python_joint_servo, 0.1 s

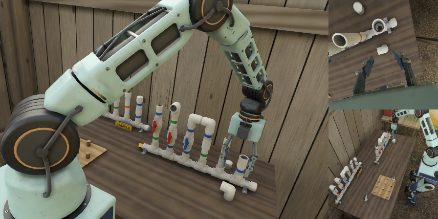R joints 39 43 9 85 -9 52 -20, 503 -309 138, -1 -1 -100, -12 -99 1, 71. Torso joints 394. Base. Camera -177 -302 564, 85 36 -37, 43 -89 12
arm.servo_j([0.680, 0.756, 0.163, 1.491, -0.163, 0.913, -0.342])
arm.gripper.move(0.071)
torso.move(0.394)
base.move(0.000, 0.000, 0.000)

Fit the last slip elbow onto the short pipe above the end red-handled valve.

arm.servo_j([0.675, 0.805, 0.154, 1.512, -0.172, 0.841, -0.343])
